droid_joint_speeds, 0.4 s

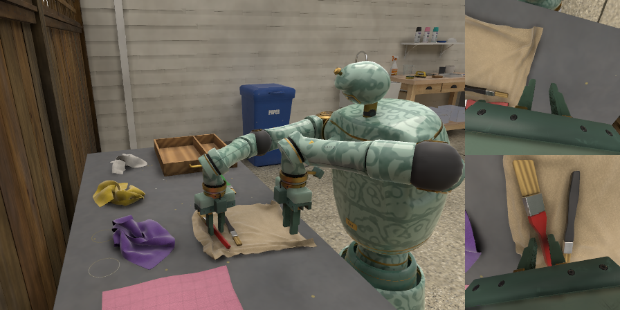R joints 103 -2 -80 45 118 -115 -15, 655 -8 25, -1 1 -100, -99 -17 1, 23. L joints 133 38 -109 111 138 -97 97, 499 158 102, 0 0 -100, 2 100 0, 27. Torso joints 165. Base. Camera 886 816 563, -31 -89 -33, -94 33 0

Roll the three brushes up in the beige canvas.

[0.00, 0.02, 0.00, 0.04, 0.01, -0.01, 0.03, 0.71, 0.00, 0.00, 0.00, 0.00, 0.00, 0.00, 0.00, 0.75, 0.000, 0.000, 0.000, 0.000]
